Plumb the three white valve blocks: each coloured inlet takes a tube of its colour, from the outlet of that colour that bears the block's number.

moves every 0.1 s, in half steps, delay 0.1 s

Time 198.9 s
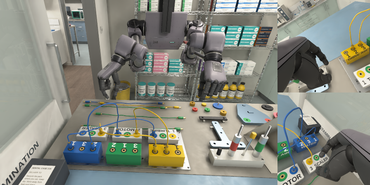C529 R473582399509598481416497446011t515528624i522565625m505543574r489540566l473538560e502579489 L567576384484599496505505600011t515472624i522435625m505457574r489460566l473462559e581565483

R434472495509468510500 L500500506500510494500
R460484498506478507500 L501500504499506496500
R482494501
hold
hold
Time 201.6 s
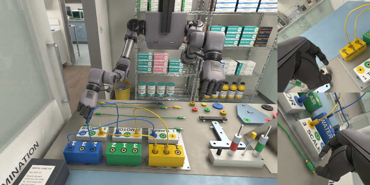C529 R443620404462589476519482403011t515528624i522565625m505543574r489540566l473538560e476602512 L567576386489599496513505599011t515472624i522435625m505457574r489460566l473462559e581565483

R505514503490500525500
R505516503489500528500
R505518503487500528500
R504528501490500525500
R504536501493502519500
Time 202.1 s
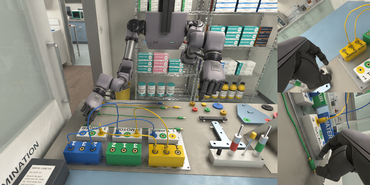C529 R443623404443576469523478405011t515528624i522565625m505543574r489540566l473538560e482607517 L567576386489599496513505599011t515472624i522435625m505457574r489460566l473462559e581565483

R502530501495512512500
R503520503498522507500
R503508503499528502500
R501506504500530500500
R502506506502532499500
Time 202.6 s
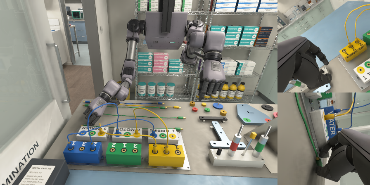C529 R443628405433570475511477403011t515528624i522565625m505543574r489540566l473538560e488609518 L567576385489599496513505599011t515472624i522435625m505457574r489460566l473462559e581565483

R500506506502532499500i500498500
R499506504502530499500
R501504504500524500500i500499500
R501504504500518500500
R501504504500512500500t502497501
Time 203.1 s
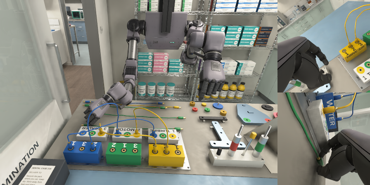C529 R443628406430571491489477403008t514531624i522564625m505543574r489540566l473538560e492605513 L567576385489599496513505599011t515472624i522435625m505457574r489460566l473462559e581565483

Rt502496501
Rt502495501
Rt502495501
Rt503495501
Rt502497501
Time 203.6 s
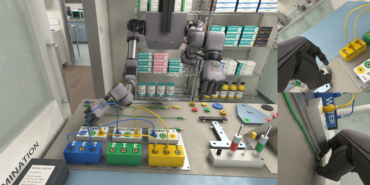C529 R443628406429570495484477404009t514530624i522564625m505543574r489540566l473538560e493605512 L567576385489599496513505599011t515472624i522435625m505457574r489460566l473462559e581565483

Rt501502501i500496500
Rt501503500
R499506502t501504500i500495500
Rt501505500i499495500
Ri500495500
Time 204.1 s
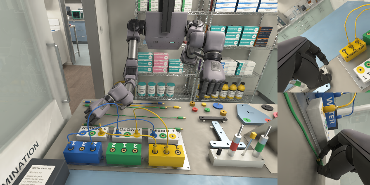C529 R443628407429570495484477404004t513533624i522560626m505543574r489540566l473538560e493605512 L567576386489599496513505599011t515472624i522435625m505457574r489460566l473462559e581565483

Rt502504500i500495500
Rt502502499i500497499
Rt502507498i499493497m500500498r500500497l500500498
Rm500500497
Rt502509498i499492497m500500497r500500497l500500497
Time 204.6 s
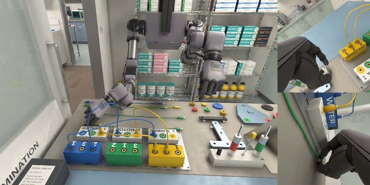C529 R443629407429570495484477404001t513534624i521557625m505543573r489540565l473538559e493605512 L567576386489599496513505599011t515472624i522435625m505457574r489460566l473462559e581565483

Rt503508498m500500497r500500497
Rm500500497r500500497l500500498
R501502502501500498500t503509497i499491497m500500497l500500498
R501488502501502489500t504515495i499486494m500500497r500501498l500500498 L503500503
R501472502501502479500t504520493i498480491m500500497r500501498l500500498 L508500506500498500500
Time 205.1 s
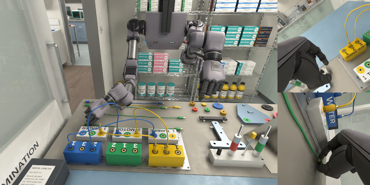C529 R443629407430571495483477404000t513535624i521557626m505543568r489540560l473538555e493605512 L567576385489599496513505599011t515472624i522435625m505457574r489460566l473462559e581565483

R504448499496500464500m500500497r500501497l500501498 L515500510500494500500
R508436498497500451500t504517494i499482493l500501498 L520500511502492499500
R516430498497498445500t505519493i498481492m500501498r500501498l500501498 L522500513502492499500
R527434499499496444500t506519493 L524500512500494500500
R556440499502490448500r500501499l500501499 L523502515500494500500
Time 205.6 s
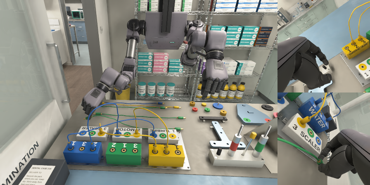C529 R447616407461592494476483404000t511536624i521556625m505544564r488541557l473539552e489601508 L572576388489599496508505600011t515472624i522435625m505457574r489460566l473462559e582568484

R587448501506486453500t507519493m500501499r500501499l500501499 L523502515500492500500
R612458501506480463500 L525498514500492500500
R620466500506478469500 L525500514500492500500
R622472500507478473500 L523500515500492500500
R620472498508478475500 L523500515502492499500
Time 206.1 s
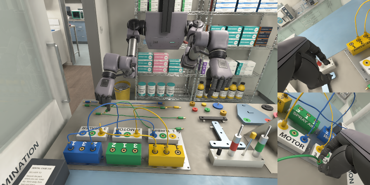C529 R473605407495600496487495401000t512536624i521556625m505545563r488543556l472540551e492596502 L578576392489599495501505600011t515472624i522435625m505457574r489460566l473462559e583573486

R622470498508478475500 L525500514502492499500
R622472500507478473500 L525500514499494498500
R620472500507478473500 L523502515499494498500
R620472500507476473500t507517494i498483492 L523500515500492500500
R622470500507476473500t507516495i499485493 L525500514500492500500
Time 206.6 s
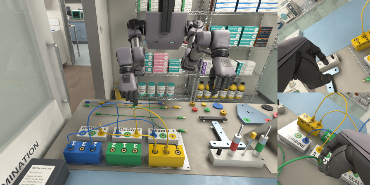C529 R504597408517598503507502400000t512536624i521556625m505545563r488543556l472540551e505591498 L583576396490599494495505600011t515472624i522435625m505457574r489460566l473462559e584576487

R620474500508478475500t507518494i498483492 L524500512500492500500
R616474499506480476500t507520493i498481491 L520500513500494500500
R613474498506480476500t506515495i499485494 L520500513500494500500
R589480499505484480500t507516495 L517500510502494499500
R560486500503488487500t506515495 L512500507
